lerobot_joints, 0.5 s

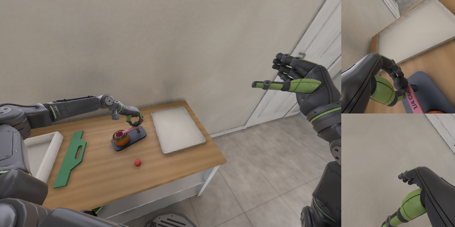R joints 34 30 0 143 30 -65 95, 455 -162 500, 58 81 -2, 76 -54 35, 96, tips 15 -12 123, 21 106 124, 4 106 125, -13 107 122, -28 104 102. L joints 89 65 -109 84 117 -39 -42, 523 341 98, 0 0 -100, -70 72 0, 23, tips 16 -27 124, 24 -65 125, 6 -64 124, -10 -43 56, -22 -42 51. Torso joints 444. Base. Camera 103 21 620, 72 17 -67, 23 -97 0
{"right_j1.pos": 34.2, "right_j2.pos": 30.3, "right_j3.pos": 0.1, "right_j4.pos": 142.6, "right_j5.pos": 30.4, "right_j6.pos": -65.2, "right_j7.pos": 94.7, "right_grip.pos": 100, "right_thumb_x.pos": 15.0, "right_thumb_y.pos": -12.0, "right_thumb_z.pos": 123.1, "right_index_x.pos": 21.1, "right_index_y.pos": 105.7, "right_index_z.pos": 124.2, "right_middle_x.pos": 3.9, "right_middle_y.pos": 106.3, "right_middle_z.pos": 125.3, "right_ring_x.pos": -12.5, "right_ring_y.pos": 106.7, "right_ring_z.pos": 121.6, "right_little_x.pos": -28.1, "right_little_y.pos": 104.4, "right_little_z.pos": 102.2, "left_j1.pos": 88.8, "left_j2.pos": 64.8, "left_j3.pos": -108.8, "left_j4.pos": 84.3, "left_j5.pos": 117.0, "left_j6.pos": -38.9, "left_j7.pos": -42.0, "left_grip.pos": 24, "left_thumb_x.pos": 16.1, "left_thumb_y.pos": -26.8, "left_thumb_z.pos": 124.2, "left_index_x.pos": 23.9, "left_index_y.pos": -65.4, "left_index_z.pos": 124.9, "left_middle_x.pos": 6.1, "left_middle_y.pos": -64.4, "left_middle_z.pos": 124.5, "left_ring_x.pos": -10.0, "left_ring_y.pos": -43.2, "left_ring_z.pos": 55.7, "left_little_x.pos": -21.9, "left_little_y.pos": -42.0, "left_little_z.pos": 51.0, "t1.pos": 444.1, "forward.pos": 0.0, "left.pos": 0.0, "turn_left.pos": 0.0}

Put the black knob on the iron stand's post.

{"right_j1.pos": 33.9, "right_j2.pos": 30.3, "right_j3.pos": 0.1, "right_j4.pos": 142.6, "right_j5.pos": 30.3, "right_j6.pos": -65.0, "right_j7.pos": 94.6, "right_grip.pos": 100, "right_thumb_x.pos": 14.9, "right_thumb_y.pos": -12.0, "right_thumb_z.pos": 123.1, "right_index_x.pos": 21.1, "right_index_y.pos": 105.6, "right_index_z.pos": 124.3, "right_middle_x.pos": 3.9, "right_middle_y.pos": 106.3, "right_middle_z.pos": 125.3, "right_ring_x.pos": -12.6, "right_ring_y.pos": 106.7, "right_ring_z.pos": 121.6, "right_little_x.pos": -28.2, "right_little_y.pos": 104.3, "right_little_z.pos": 102.2, "left_j1.pos": 77.7, "left_j2.pos": 50.0, "left_j3.pos": -90.4, "left_j4.pos": 54.3, "left_j5.pos": 128.2, "left_j6.pos": -78.7, "left_j7.pos": -95.9, "left_grip.pos": 8, "left_thumb_x.pos": 16.0, "left_thumb_y.pos": -46.6, "left_thumb_z.pos": 119.2, "left_index_x.pos": 22.5, "left_index_y.pos": -56.9, "left_index_z.pos": 123.0, "left_middle_x.pos": 5.9, "left_middle_y.pos": -55.7, "left_middle_z.pos": 121.1, "left_ring_x.pos": -10.1, "left_ring_y.pos": -43.4, "left_ring_z.pos": 55.5, "left_little_x.pos": -21.3, "left_little_y.pos": -41.2, "left_little_z.pos": 51.2, "t1.pos": 444.7, "forward.pos": 0.1, "left.pos": -0.1, "turn_left.pos": 0.0}
